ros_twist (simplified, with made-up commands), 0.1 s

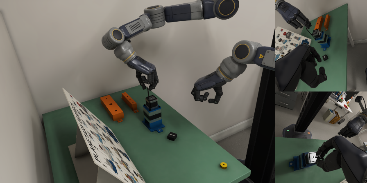R 489 -185 195, 0 0 -100, -81 59 0, 10, tips 15 34 124, 23 59 126, 6 59 126, -10 40 66, -22 39 60. L 359 17 171, 0 0 -100, -57 82 0, 7, tips 17 -32 106, 18 -63 108, 7 -43 74, -10 -40 66, -21 -39 59. Base. Camera 845 538 607, -35 -81 -47, -90 44 -9

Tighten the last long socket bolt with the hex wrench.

right_twist: {linear: {x: -0.010, y: 0.010, z: 0.000}, angular: {x: 0.06, y: -0.04, z: -0.99}}
right_gripper: {position: 0.010}
right_thumb: {thumb_x: 0.000, thumb_y: 0.000, thumb_z: 0.000}
right_index: {index_x: 0.000, index_y: 0.000, index_z: 0.000}
right_middle: {middle_x: 0.000, middle_y: 0.000, middle_z: 0.000}
right_ring: {ring_x: 0.000, ring_y: 0.000, ring_z: 0.000}
right_little: {little_x: 0.000, little_y: 0.000, little_z: 0.000}
left_twist: {linear: {x: 0.000, y: 0.000, z: 0.000}, angular: {x: 0.00, y: 0.00, z: 0.00}}
left_gripper: {position: 0.007}
left_thumb: {thumb_x: 0.000, thumb_y: 0.000, thumb_z: 0.000}
left_index: {index_x: 0.000, index_y: 0.000, index_z: 0.000}
left_middle: {middle_x: 0.000, middle_y: 0.000, middle_z: 0.000}
left_ring: {ring_x: 0.000, ring_y: 0.000, ring_z: 0.000}
left_little: {little_x: 0.000, little_y: 0.000, little_z: 0.000}
cmd_vel: {linear: {x: 0.000, y: 0.000}, angular: {z: 0.00}}
